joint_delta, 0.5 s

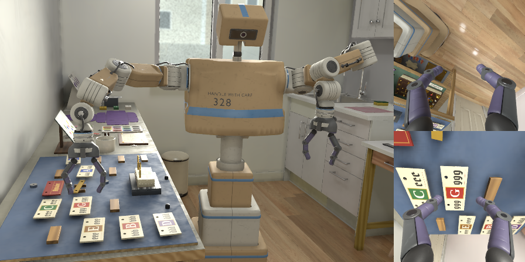R joints 102 45 -127 46 -63 27 -1, 495 -531 71, 15 4 -99, -15 99 1, 68, tips 0 -43 146, 0 42 147. L joints 121 31 -117 107 -72 20 29, 388 246 150, 0 0 -100, 71 71 0, 68, tips 0 43 146, 0 -42 147. Torso joints 489. Base. Camera 1603 -265 518, -97 7 -22, 6 100 3

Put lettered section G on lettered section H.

R466468497416509532469501t500500500i500501500 L499500500500500500500501t500500500i500499500 T501 B500500500
